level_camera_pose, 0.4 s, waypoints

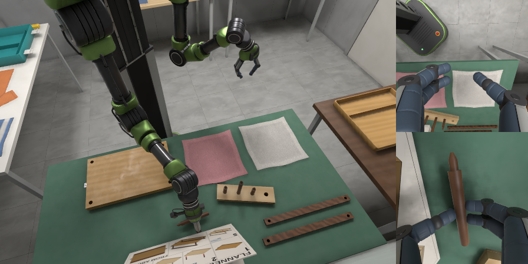R -54 957 259, 0 100 0, -32 0 95, 12, tips 0 -17 129, 12 12 131, -12 13 131. L 205 705 873, 0 100 0, 99 0 14, 36, tips 0 27 145, 12 -26 147, -12 -26 146. Base. Camera 1773, -3 80 60, 100 4 0
R487739315500600500468500595012t500500500i500500500m500500500 L551676468500600500599500514036t500500500i500500500m500500500 B500500500

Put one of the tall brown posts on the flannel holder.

R487734315500600500476500597000t500503499i500497498m500497498 Li500500499
